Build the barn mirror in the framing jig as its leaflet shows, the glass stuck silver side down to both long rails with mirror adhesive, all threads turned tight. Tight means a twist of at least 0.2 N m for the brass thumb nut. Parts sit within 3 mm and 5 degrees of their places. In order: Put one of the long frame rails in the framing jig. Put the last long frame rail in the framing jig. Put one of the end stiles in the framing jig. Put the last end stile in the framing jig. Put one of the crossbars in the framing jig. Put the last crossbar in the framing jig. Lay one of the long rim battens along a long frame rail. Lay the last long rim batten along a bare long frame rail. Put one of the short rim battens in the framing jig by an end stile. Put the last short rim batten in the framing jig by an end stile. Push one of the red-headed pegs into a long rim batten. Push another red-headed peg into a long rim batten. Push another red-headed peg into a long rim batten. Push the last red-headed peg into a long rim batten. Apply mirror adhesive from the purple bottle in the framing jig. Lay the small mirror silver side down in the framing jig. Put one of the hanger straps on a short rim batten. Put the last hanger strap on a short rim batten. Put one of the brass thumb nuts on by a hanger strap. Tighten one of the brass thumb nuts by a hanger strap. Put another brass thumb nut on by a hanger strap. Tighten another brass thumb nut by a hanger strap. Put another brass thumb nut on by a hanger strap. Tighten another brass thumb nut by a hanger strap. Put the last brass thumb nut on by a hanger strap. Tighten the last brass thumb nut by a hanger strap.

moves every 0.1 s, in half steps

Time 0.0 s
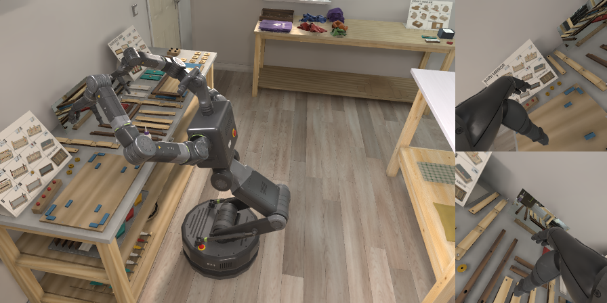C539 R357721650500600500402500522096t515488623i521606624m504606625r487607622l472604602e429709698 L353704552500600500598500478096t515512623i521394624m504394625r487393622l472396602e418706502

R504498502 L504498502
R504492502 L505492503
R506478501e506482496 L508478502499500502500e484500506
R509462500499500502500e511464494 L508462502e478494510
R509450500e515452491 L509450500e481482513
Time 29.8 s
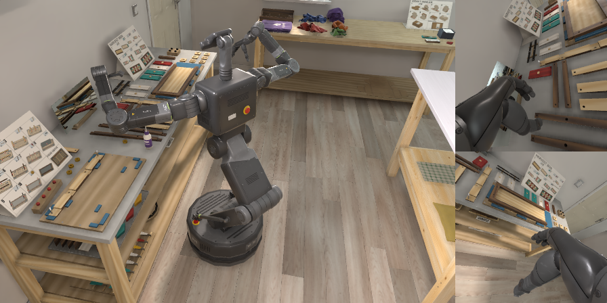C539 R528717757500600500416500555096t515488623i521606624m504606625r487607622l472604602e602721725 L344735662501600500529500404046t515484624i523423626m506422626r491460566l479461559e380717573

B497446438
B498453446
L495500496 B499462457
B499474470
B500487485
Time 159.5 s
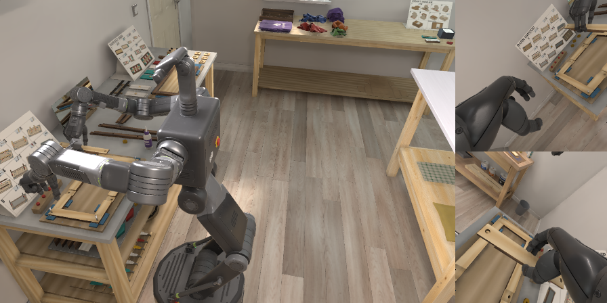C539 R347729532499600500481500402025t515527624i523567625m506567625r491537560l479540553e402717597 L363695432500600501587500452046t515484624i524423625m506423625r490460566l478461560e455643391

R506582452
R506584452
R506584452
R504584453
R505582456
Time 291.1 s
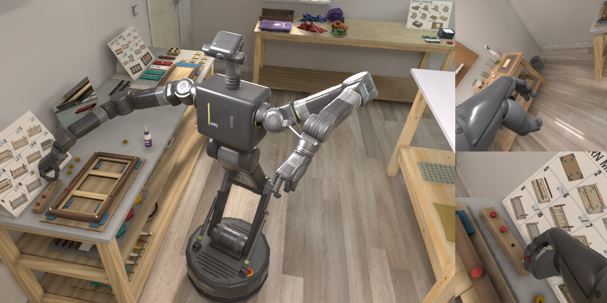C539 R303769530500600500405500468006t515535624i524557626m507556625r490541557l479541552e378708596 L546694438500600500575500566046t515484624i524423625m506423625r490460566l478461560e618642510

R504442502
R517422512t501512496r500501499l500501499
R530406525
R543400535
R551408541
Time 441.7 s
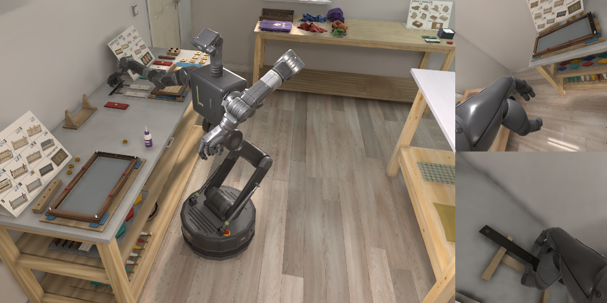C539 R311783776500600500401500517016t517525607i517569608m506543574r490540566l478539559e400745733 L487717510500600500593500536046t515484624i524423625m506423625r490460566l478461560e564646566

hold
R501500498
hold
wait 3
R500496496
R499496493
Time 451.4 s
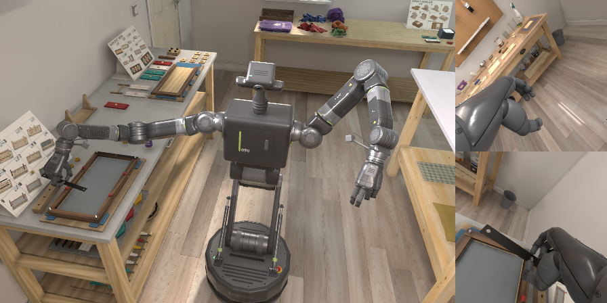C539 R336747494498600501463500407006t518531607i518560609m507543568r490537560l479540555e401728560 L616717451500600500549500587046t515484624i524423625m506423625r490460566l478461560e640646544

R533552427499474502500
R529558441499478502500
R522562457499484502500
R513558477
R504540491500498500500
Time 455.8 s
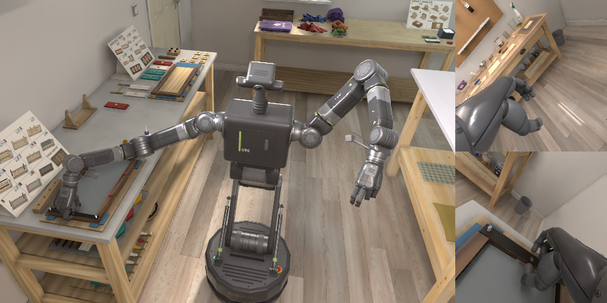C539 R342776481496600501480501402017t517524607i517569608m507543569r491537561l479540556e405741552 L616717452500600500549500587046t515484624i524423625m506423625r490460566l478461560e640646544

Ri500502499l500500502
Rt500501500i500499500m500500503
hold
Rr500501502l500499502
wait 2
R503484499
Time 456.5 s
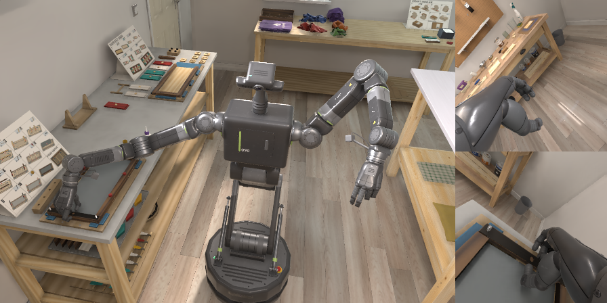C539 R342776481496600501480501402018t517524607i517570608m507543574r491540566l478539560e405741552 L616717451500600500549500587046t515484624i524423625m506423625r490460566l478461560e640646544

R503466499
R500442504501504498500
R497432516501510498500
R490442537500522500500
R484466554500534500500
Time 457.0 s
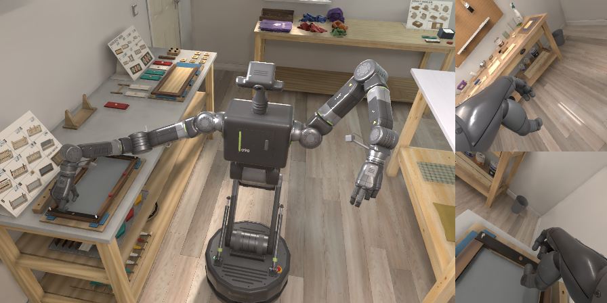C539 R342765483497600502475501403018t517524607i517570608m507543574r491540566l478539560e403736556 L616717451500600500549500587046t515484624i524423625m506423625r490460566l478461560e640646544

R480482563500538500500
R480492563500538500500
R482496562500540500500
R482496562500540500500
R482496564500540500500
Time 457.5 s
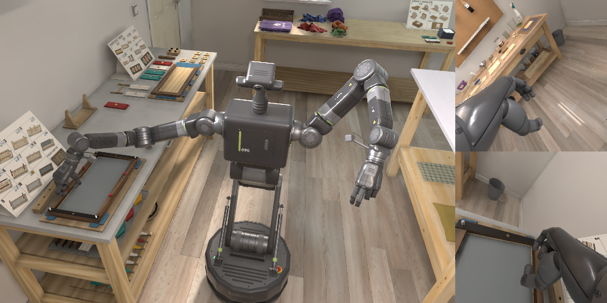C539 R336761500497600502443500418018t517524607i517570608m507543574r491540566l478539560e404739569 L616717452500600500549500587046t515484624i524423625m506423625r490460566l478461560e640646544

R480498563500540500500
R480498563500540500500
R481498561501540498500
R482498562501540498500
R482498562500540500500
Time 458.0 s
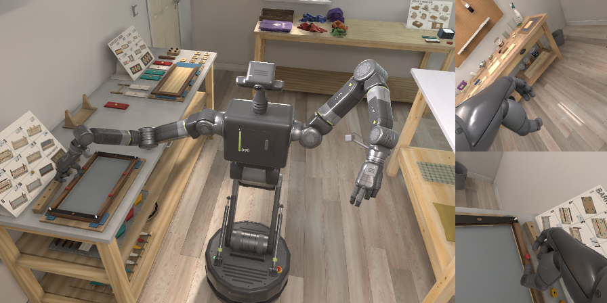C539 R331761518499600501417500444018t517524607i517570608m507543574r491540566l478539560e407744574 L616717452500600500549500587046t515484624i524423625m506423625r490460566l478461560e640646544

R481498561502540501500
R481498561503540499500
R481496561501540498500
R481496561500538500500
R481498561500538500500
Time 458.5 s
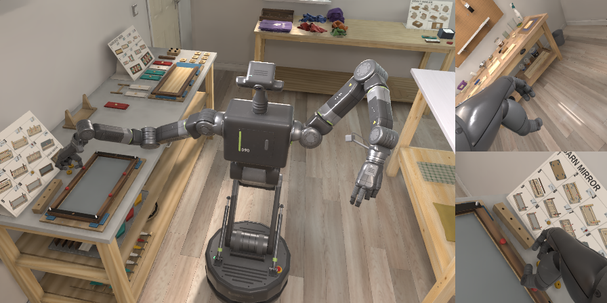C539 R325760535500600501402500478018t517524607i517570608m507543574r491540566l478539560e409746577 L616717452500600500549500587046t515484624i524423625m506423625r490460566l478461560e640646544

R482498562500540500500
R482496562502540501500
R480496563502540501500
R481496561500540500500
R481496561500540500500
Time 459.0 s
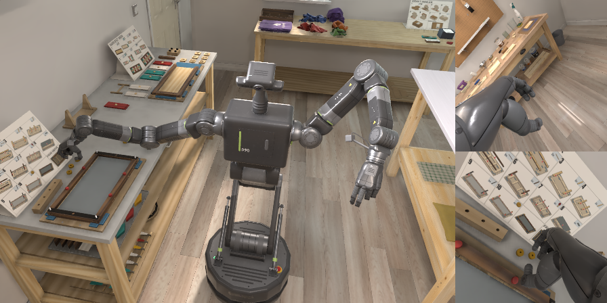C539 R319760554500600500402500518018t517524607i517570608m507543574r491540566l478539560e409745578 L616717452500600500549500587046t515484624i524423625m506423625r490460566l478461560e640646544

R481494561500540500500
R481494561500540500500e491476505
R482496564502540501500
R480498563502538501500
R481512560500538500500
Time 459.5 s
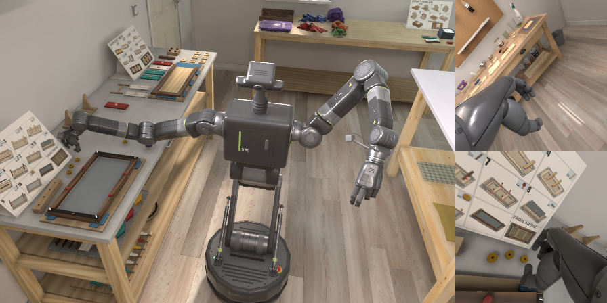C539 R314760571500600499415501552018t517524607i517570608m507543574r491540566l478539560e406739578 L616717452500600500549500587046t515484624i524423625m506423625r490460566l478461560e640646544

R485526552500534500500
R491536533502522501500
R496536514502510501500
R499524502
R502506496
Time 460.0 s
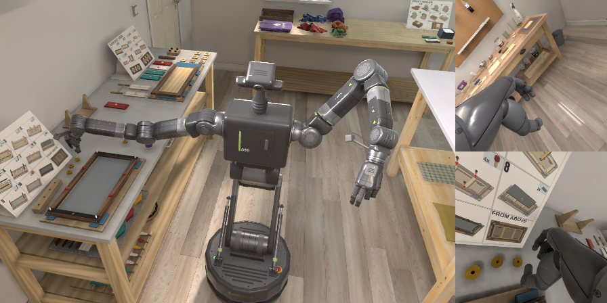C539 R311768580500600499425501566018t517524607i517570608m507543574r491540566l478539560e406738577 L616717452500600500549500587046t515484624i524423625m506423625r490460566l478461560e640646544

R502498496
hold
hold
R502510496
R502526496
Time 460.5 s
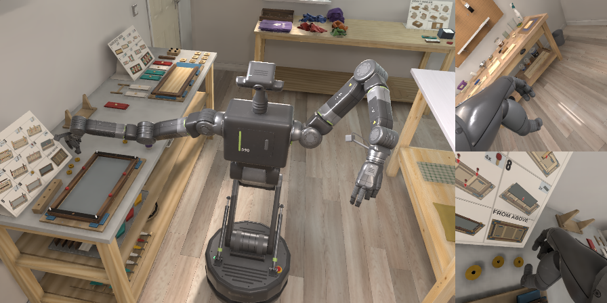C539 R311770579500600499425501566018t517524607i517570608m507543574r491540566l478539560e406739577 L616717452500600500549500587046t515484624i524423625m506423625r490460566l478461560e640646544

R503546499
R501554498502500501500
R502550496
R502536496
R503526497
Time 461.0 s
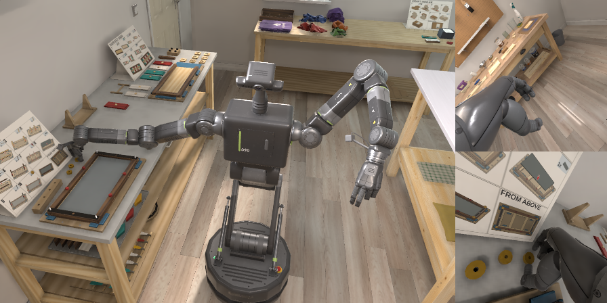C539 R311782579500600500425500566018t517524607i517570608m507543574r491540566l478539560e407744576 L615717452500600500549500587046t515484624i524423625m506423625r490460566l478461560e640646544

R503518499
R501512498
R501508498
hold
hold
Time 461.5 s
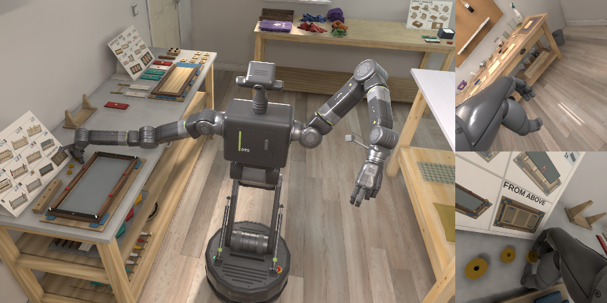C539 R311785579500600500425500566018t517524607i517570608m507543574r491540566l478539560e408745576 L616717452500600500549500587046t515484624i524423625m506423625r490460566l478461560e640646544

hold
hold
R501500498
hold
R502500496
R502500496
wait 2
Rt500504500i500495500
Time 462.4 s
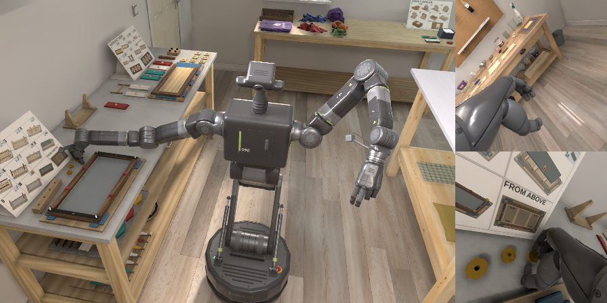C539 R311786579500600500425500566018t517524607i517570608m507543574r491540566l478539560e408745576 L616717452500600500549500587046t515484624i524423625m506423625r490460566l478461560e640646544

hold
Ri500495500
Rt500502500i500495501
R503500499t500498500i500499500
Rt500500499i500498499m500500499r500500499l501500499
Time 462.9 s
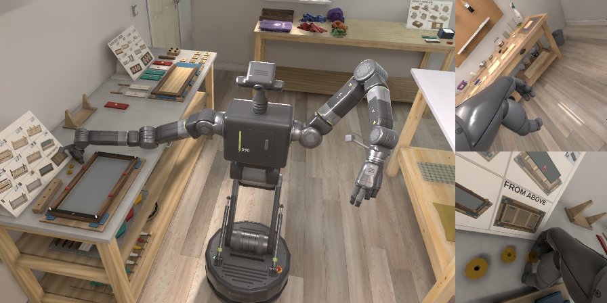C539 R311786579500600500425500566012t517527607i517565608m507543574r491540566l478539560e408745576 L616717452500600500549500587046t515484624i524423625m506423625r490460566l478461560e640646544

Rt500504498i500497498m500500497r500500497l501500497
hold
R501500498t501505499i501495499m500500497r500500497l501500497
Rm500500497r500500497
Rm500500497l500500498
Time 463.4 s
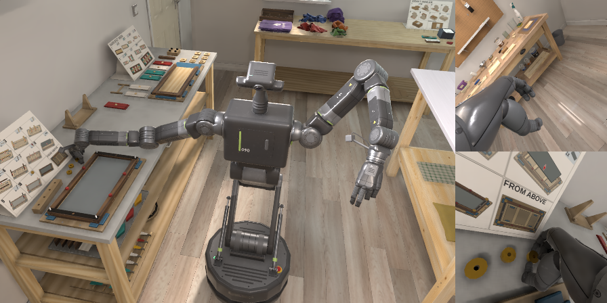C539 R311786579500600500425500566010t518528606i518564607m507543570r491540562l480539556e408745576 L616717452500600500549500587046t515484624i524423625m506423625r490460566l478461560e640646544

Rm500500497r499500497l500500498
R502502496t500504498m500500497l500500498
Rm500500497r500500497l500501498
hold
Rm500501498r500501498l500501498 L502500496
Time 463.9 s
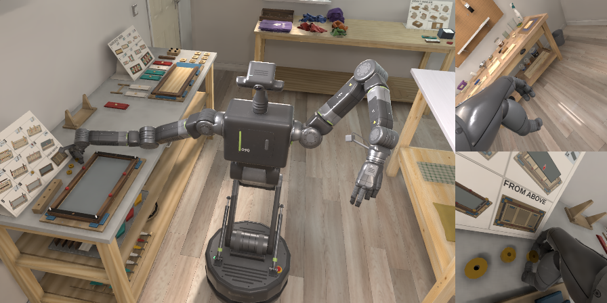C539 R311786579500600500425500566010t518529606i518564607m507543565r490540559l479540553e408745576 L616717452500600500549500587046t515484624i524423625m506423625r490460566l478461560e640646544

hold
Ri500497499r499499500
Rm500500499
hold
Rr500499501
hold
Ri500497500
hold
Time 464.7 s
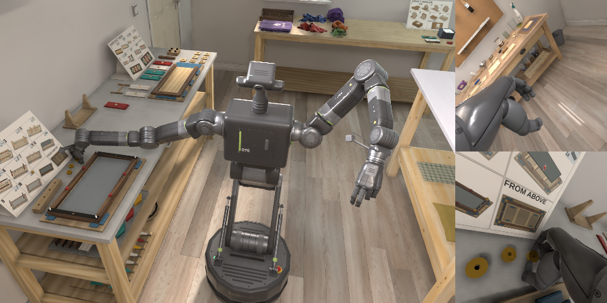C539 R311786579500600500425500566010t518529606i518565607m507544563r490538558l478541552e408745576 L616717452500600500549500587046t515484624i524423625m506423625r490460566l478461560e640646544

hold
hold
hold
R501486498
R501470498
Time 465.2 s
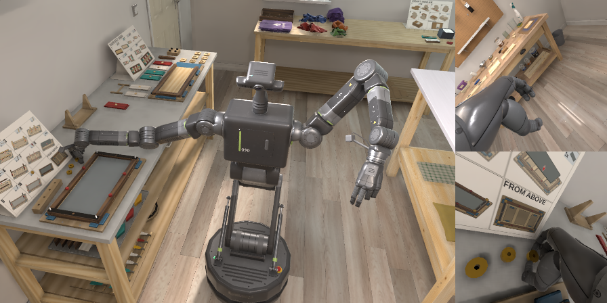C539 R311785579500600500425500566010t518530606i517565608m507544563r490538558l478541552e408745576 L616717452500600500549500587046t515484624i524423625m506423625r490460566l478461560e640646544

R499448497
R501432498
R503422497
R507422494500496500500
R513422491501486498500
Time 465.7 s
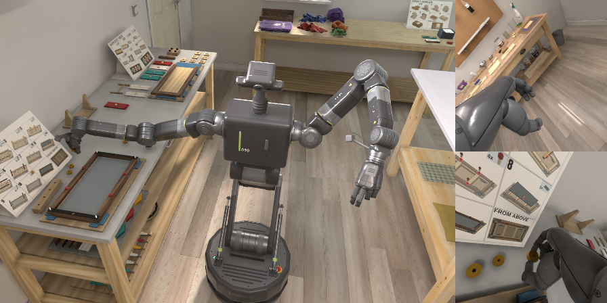C539 R312769579500600500424500565010t518530606i517566608m507544563r490538558l478541552e406740577 L616717452500600500549500587046t515484624i524423625m506423625r490460566l478461560e640646544

R522424486501476498500i501497499
R531438481500468500500
R534454478500464500500
R537464477500462500500
R537466477500462500500
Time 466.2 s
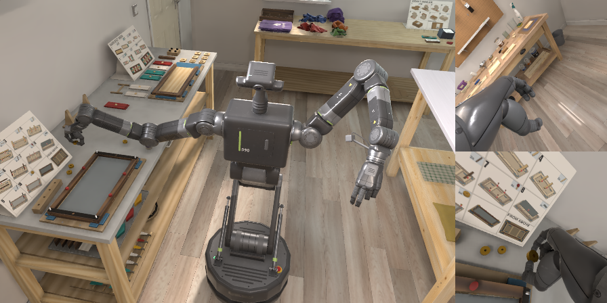C539 R320754574500600500408500538010t518530605i518565608m507544563r490538558l478541552e409744580 L616717452500600500549500587046t515484624i524423625m506423625r490460566l478461560e640646544

R537464477500460500500e512514517
R535462476500460500500
R535464476501462498500
R535464476501462498500
R535464476500462500500
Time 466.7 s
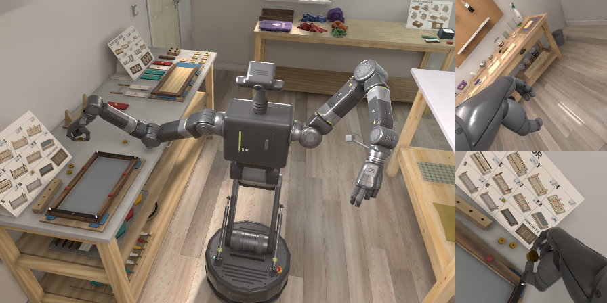C539 R329745569500600501400500503010t518530605i518565608m507544563r490538558l478541552e411746583 L616717452500600500549500587046t515484624i524423625m506423625r490460566l478461560e640646544

R537464477500460500500
R536464479500462500500
R537464477500460500500
R535464476498460499500
R535464476499462497500
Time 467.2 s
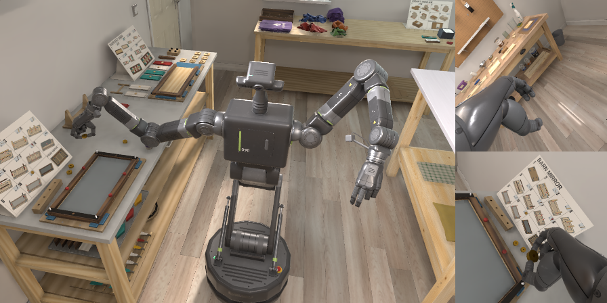C539 R338736563499600500406499467010t518530605i518565608m507544563r490538558l478541552e411746583 L616717452500600500549500587046t515484624i524423625m506423625r490460566l478461560e640646544

R535464476501462498500
R534464478500462500500
R534464478500462500500e494480508
R537464477500462500500e495474520
R537464477500462500500e497472525
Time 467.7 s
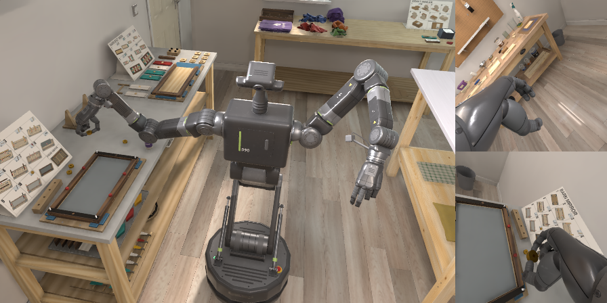C539 R347727558499600500423499437010t518530605i518565608m507544563r490538558l478541552e409741585 L616717452500600500549500587046t515484624i524423625m506423625r490460566l478461560e640646544

R537462477500460500500e498472523
R537464477501460498500e498468523
R535464476501462498500e497466521
R535464476498462499500e497468516
R535466476498462499500e495468511
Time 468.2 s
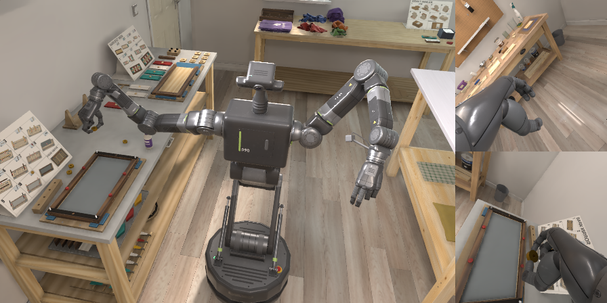C539 R355719553499600500447500415010t518530605i518565608m507544563r490538558l478541552e408732590 L616717452500600500549500587046t515484624i524423625m506423625r490460566l478461560e640646544

R529470480500468500500e497474507
R522478486500478500500e497480505
R512488492500488500500e501490507
R504496495
hold
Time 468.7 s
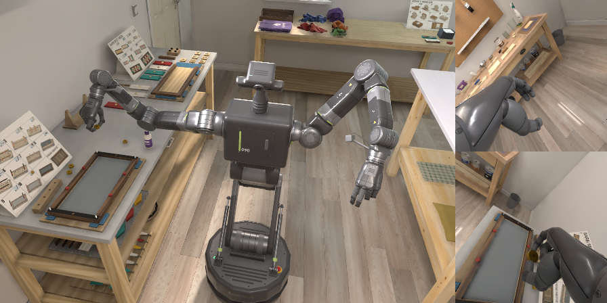C539 R360715550499600500463500407010t518530605i518565608m507544563r490538558l478541552e408728592 L616717452500600500549500587046t515484624i524423625m506423625r490460566l478461560e640646544

hold
B499499499
B495494493
B486485480
B476475465
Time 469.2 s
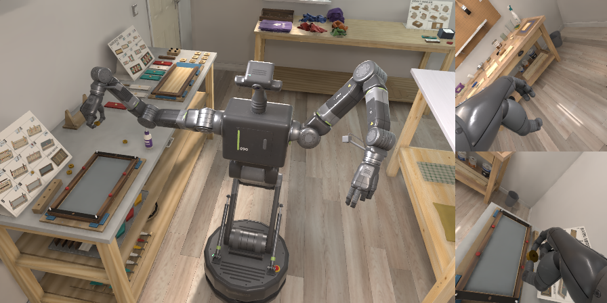C539 R358714560499600501459500409010t518530605i518565608m507544563r490538558l478541552e406728598 L610718451499600501552500585046t515484624i524423625m506423625r490460566l478461560e637646545

B467466453
B461460445
B457457440
B456456439
B459459443
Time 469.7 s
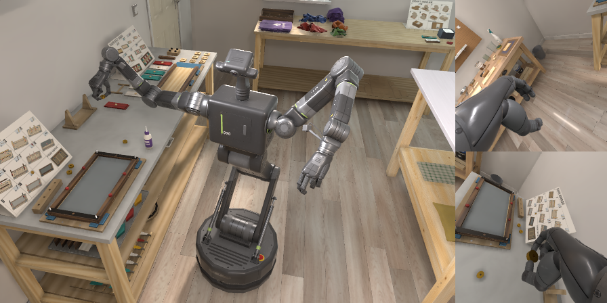C539 R347715618499600500443500418010t518530605i518565608m507544563r490538558l478541552e403728647 L574717465500600500567500574046t515484624i524423625m506423625r490460566l478461560e619646550

R506492492500500500500 B465465451
B473473462
R504494486 B482482475
B492492488
hold
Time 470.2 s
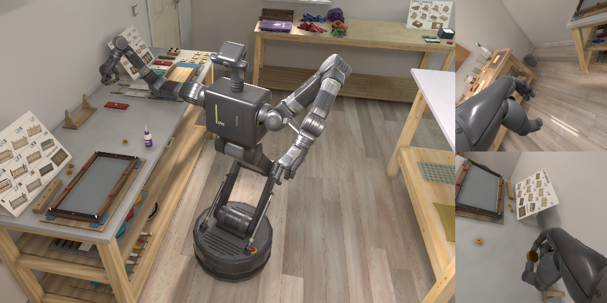C539 R348715656499600500433499426010t518530605i518565608m507544563r490538558l478541552e406728678 L554717476500600500576500565046t515484624i524423625m506423625r490460566l478461560e608646553

hold
hold
hold
hold
hold
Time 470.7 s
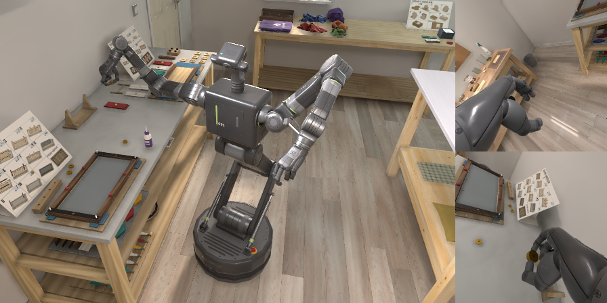C539 R348715656499600500433499425010t518530605i518565608m507544563r490538558l478541552e406728678 L555717476500600500576500565046t515484624i524423625m506423625r490460566l478461560e608646554

hold
hold
hold
hold
R506504487500492500500e507500508
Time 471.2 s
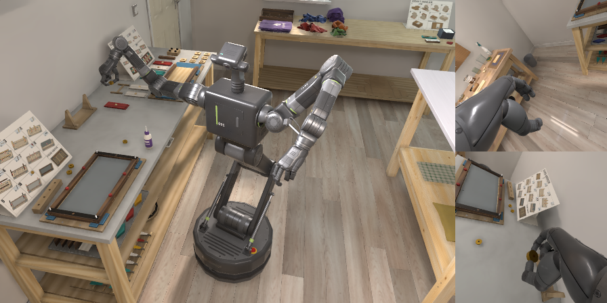C539 R348715655499600500434499425010t518530605i518565608m507544563r490538558l478541552e406728678 L555717475500600500576500565046t515484624i524423625m506423625r490460566l478461560e608646554

R513512473500482500500e514502513
R520518456500472500500e513508510
R526524444500466500500
R530528439500462500500
R528526438500460500500
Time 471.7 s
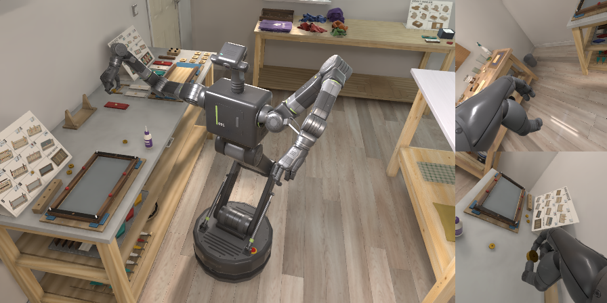C539 R354721642499600500458500409010t518530605i518565608m507544563r490538558l478541552e409730680 L555717475500600500576500565046t515484624i524423625m506423625r490460566l478461560e608646554

R528526438498460499500
R528528440498462499500
R529528441498462499500
R530528439500460500500
R528528438500460500500
